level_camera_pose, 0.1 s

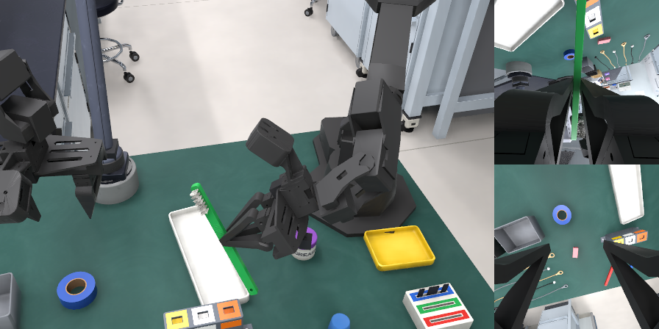R -232 464 450, 6 100 3, 100 -7 1, 66. L -23 497 443, -82 57 4, -20 -23 -95, 7. Camera 679, 0 65 76, 100 0 0
R442616363506600503600493501066 L494624361418557504480477405007

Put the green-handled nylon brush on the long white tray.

R442616363506600504600494501066 L493626364425566507470475408002
